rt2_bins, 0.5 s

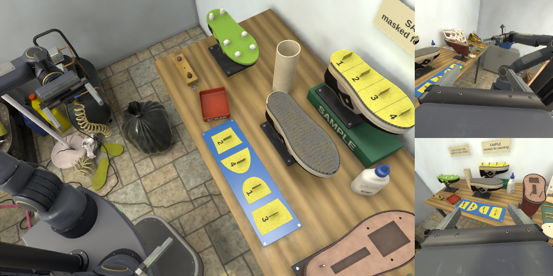R 269 -334 312, 94 12 -33, 11 -99 -5, 110. L 318 138 347, -8 -99 -13, -99 7 11, 110. Camera 324 -452 941, 24 41 -88, 70 -70 -13

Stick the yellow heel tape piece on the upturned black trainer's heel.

0 150 127 109 123 143 116 93 128 128 128 128 128 128 0
